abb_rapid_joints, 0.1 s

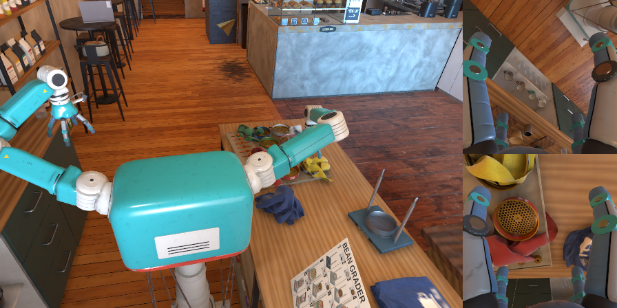R joints 99 96 -121 80 -65 70 42, 393 -627 200, -1 0 -100, -65 76 1, 126, tips 0 -73 123, 72 0 123, 0 73 123, -72 0 123. L joints 102 92 -61 108 -57 115 -42, 333 373 462, 0 0 -100, 0 -100 0, 126, tips 0 73 123, 73 0 123, 0 -73 123, -73 0 123. Torso joints 537. Base. Camera -729 12 1073, 79 -18 -59, -21 -98 2
T_ROB_R: MoveAbsJ [98.7,96.3,-120.9,79.5,-65.4,70.1,41.7], vmax, fine, tool0;
T_ROB_R: g_MoveTo 126.1;
T_ROB_R: Set_thumb [0.0,-72.9,123.3];
T_ROB_R: Set_index [72.5,0.0,123.4];
T_ROB_R: Set_middle [0.0,72.8,123.4];
T_ROB_R: Set_ring [-72.4,0.0,123.0];
T_ROB_L: MoveAbsJ [102.2,92.0,-60.8,107.9,-57.2,114.9,-42.2], vmax, fine, tool0;
T_ROB_L: g_MoveTo 126.1;
T_ROB_L: Set_thumb [0.0,72.7,123.1];
T_ROB_L: Set_index [72.8,0.0,123.1];
T_ROB_L: Set_middle [0.0,-72.8,123.1];
T_ROB_L: Set_ring [-72.8,0.0,123.1];
Set_torso [537.0];
Set_base [0.0,0.0,0.0];

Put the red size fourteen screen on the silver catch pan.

T_ROB_R: MoveAbsJ [94.9,89.1,-121.9,77.2,-62.2,64.0,45.3], vmax, fine, tool0;
T_ROB_R: Set_middle [0.0,72.8,123.5];
T_ROB_R: Set_ring [-72.7,0.0,122.9];
T_ROB_L: MoveAbsJ [102.4,91.9,-60.8,107.8,-57.1,115.0,-42.0], vmax, fine, tool0;
